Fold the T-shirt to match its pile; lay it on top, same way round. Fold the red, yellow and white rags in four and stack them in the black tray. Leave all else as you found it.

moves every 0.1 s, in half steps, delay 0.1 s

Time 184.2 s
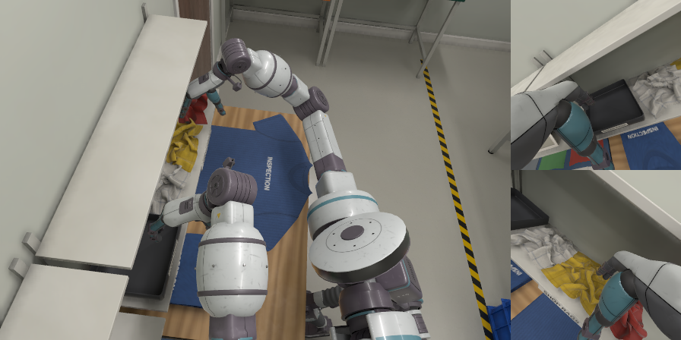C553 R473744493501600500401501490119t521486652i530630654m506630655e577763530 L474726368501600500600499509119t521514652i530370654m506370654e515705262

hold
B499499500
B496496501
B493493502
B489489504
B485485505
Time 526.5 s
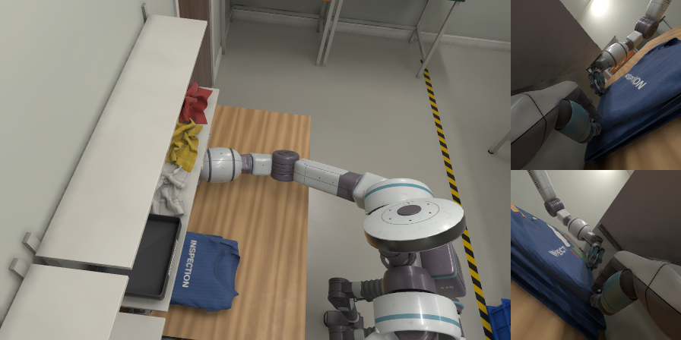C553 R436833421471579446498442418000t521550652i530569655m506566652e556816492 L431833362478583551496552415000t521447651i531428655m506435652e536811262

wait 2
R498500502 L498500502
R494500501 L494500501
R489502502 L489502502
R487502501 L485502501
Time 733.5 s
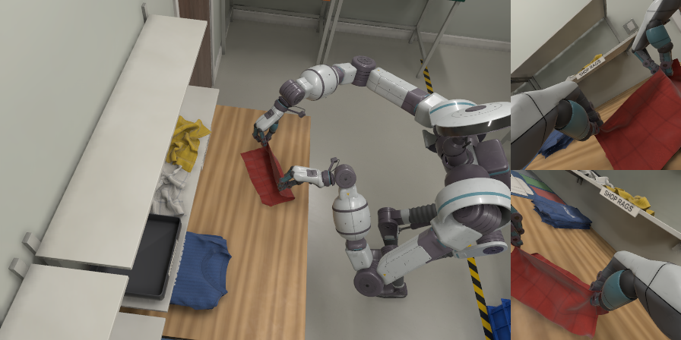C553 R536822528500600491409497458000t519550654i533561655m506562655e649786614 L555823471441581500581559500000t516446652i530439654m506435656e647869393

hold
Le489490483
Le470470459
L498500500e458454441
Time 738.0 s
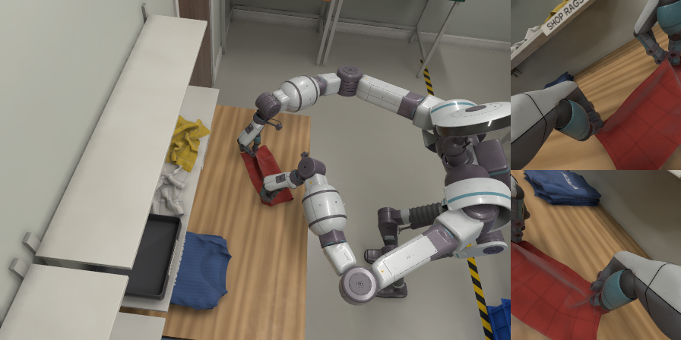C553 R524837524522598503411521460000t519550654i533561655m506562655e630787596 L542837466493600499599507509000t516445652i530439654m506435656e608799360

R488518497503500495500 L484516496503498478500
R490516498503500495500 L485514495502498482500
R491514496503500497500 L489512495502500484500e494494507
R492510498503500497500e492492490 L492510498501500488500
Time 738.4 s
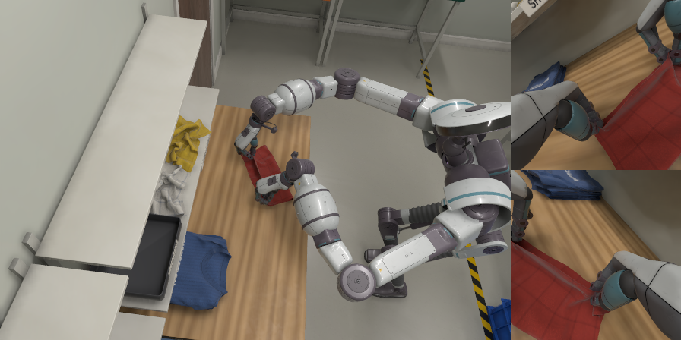C553 R521841523526596505412526460000t519550654i533561655m506562655e626788591 L540841465510599501599490510000t516445652i530439654m506435657e607799362

R496506499e492492492 L494506499502500492500
hold
L498502498
hold
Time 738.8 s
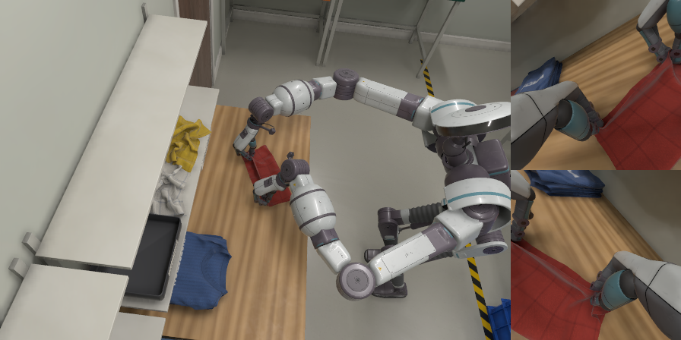C553 R521842523527596506412527460000t519550654i533561655m506562655e626787590 L539842465513599502599486510000t516445652i530439654m506435657e607799363

hold
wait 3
Rt504520492i496489495m501495496 Lt507486494i499511495m500508495
Rt503506497i498500499m500502498 L500498500t506499499i499500499m500501497
Rt502496499i498508500m500507499 Lt505508501i499492500m500495498
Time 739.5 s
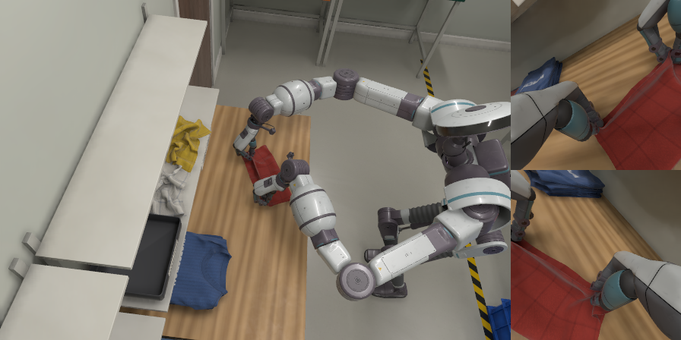C553 R521842523527596506412527460000t519551653i531563655m506564655e626787590 L539842465513599502599486510000t516446651i531439654m505434656e607799363

Rt503494500i499509500m500507500 Lt506509502i499490501
Ri498507499m500506500 Lt506509502i499492500m500496499
Ri499503500m500502501 Lt503505501m500498500
Lt500501500i500499500
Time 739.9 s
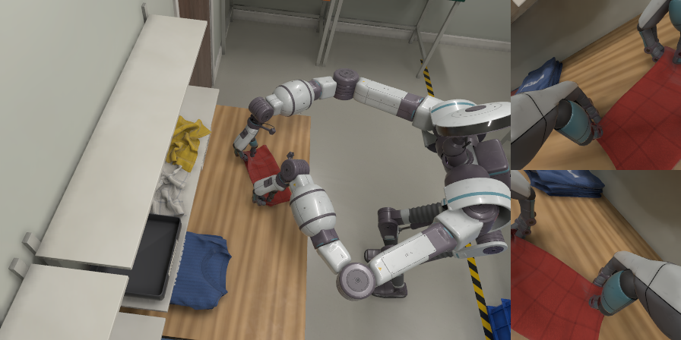C553 R521842523527596506412527460005t522545653i530571654m506571654e626787590 L539842465513599502599486510006t522455653i529429655m506429654e607799363

Rt500499500i500501500m500501500 Lt499501500i500499500m500499500
R498498500 Lt499500500
Rt500498500 Lt499501500m500498500
Rt500497500i500502500m500502500 L498500500t500502500i500498500m500497500
R498500500m500502500 Lm500498500
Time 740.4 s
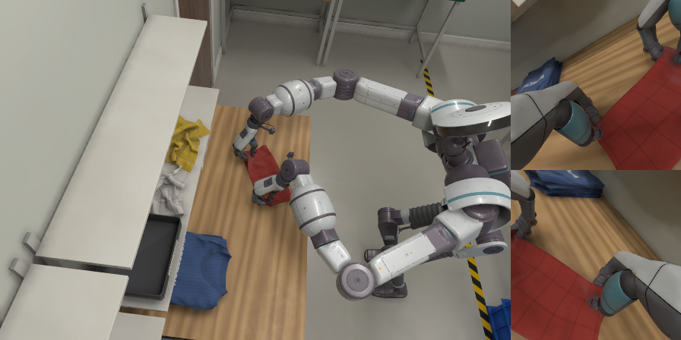C553 R521842523527596506412527460008t522544653i530573654m506572654e625787590 L539842465513599502599486510009t522456653i529428655m506427654e607799363

Rt500497500i500503500m500504500 L498498500t500503500i500497500m500497500
R498500502i500502500m500502500 L496498499t500501500i500499500m500499500
R496500501t500496500i500504500m500504500 Lt500504500i500496500m500496500
Rt500498500i500502500m500502500 L496500499t500501500i500499500m500499500
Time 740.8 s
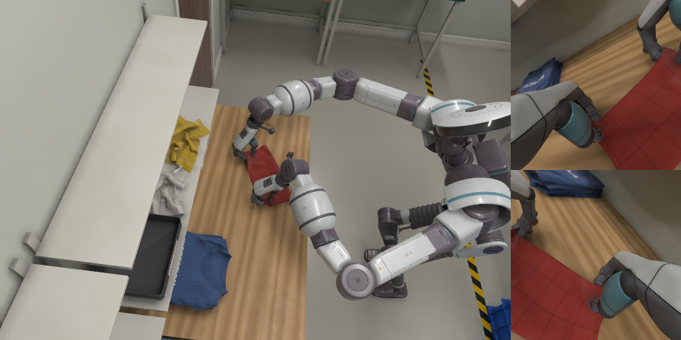C553 R520842523527596506412527460015t522540653i530575654m506575654e625787589 L538841465513599502599486510014t521459653i529425655m506425654e606799363

R496498499t500496500i500504500m500504500 L497500497t500505500i500496500m500496500
R494498501t500498500i500501500m500502500 L497500497t500501500i500499500m500499500
R489500502t500497500i500503500m500503500 L493500496t500504500i500496500m500496500
R483502502 L489500495t500501500i500499500m500499500
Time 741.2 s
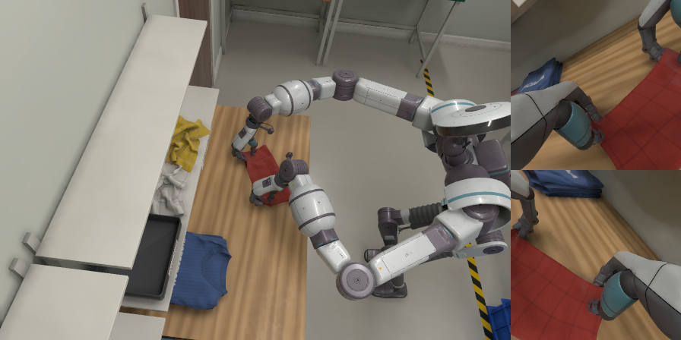C553 R519841523527596506412527460022t521537653i530579654m506579654e624786588 L537841465513599502599486510020t521462653i529422655m506422654e607799363

R473502502t500498500m500502500 L483500494t500503500i500497500m500497500
R465502502t500498500i500502500 L477500493t500501500i500499500m500499500
R462502504m500501500 L473500492t500502500i500498500m500498500
R464502504t500498500i500502500m500502500 L473500492
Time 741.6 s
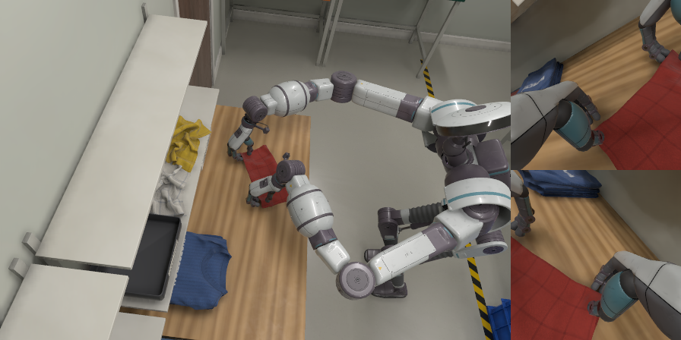C553 R513842524527596506412528460026t521535653i530581654m506581654e620786582 L533841463514599502598486510025t521465653i530419655m506419654e606798364

R474500505 L479500493t500502500i500498500m500498500
R485498501m500501500 L487498495m500499500
R496498501
hold
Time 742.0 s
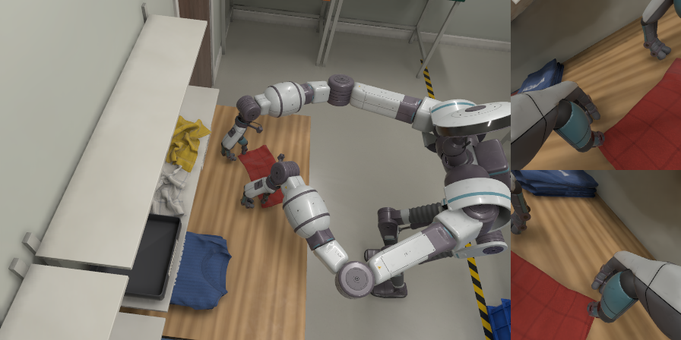C553 R508842524527596506412528460029t521533653i530583654m506583654e618786579 L529841462514599502599486510029t521466653i530417655m506417654e606798364

hold
hold
R502492502500506502500t500498500i500501500m500501500 L498494500500508502500t500502500i500499500m500499500
R505480505497512505500i500502500m500502500 L496484499500516502500
